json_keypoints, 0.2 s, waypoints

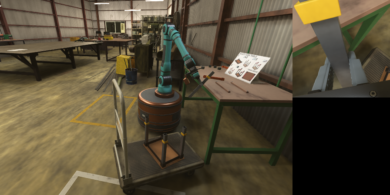R 342 -509 761, 50 -34 -79, -33 -93 19, 25. Base. Camera -163 -1858 1214, -1 91 -40, 100 1 1
{"arm": {"points": [281.8, -467.8, 856.0, 349.7, -487.9, 756.5, 334.9, -529.2, 764.8]}, "base": [0.0, 0.0, 0.000]}

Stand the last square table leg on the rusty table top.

{"arm": {"points": [227.1, -483.2, 814.0, 296.5, -518.8, 722.2, 287.8, -537.5, 725.3]}}
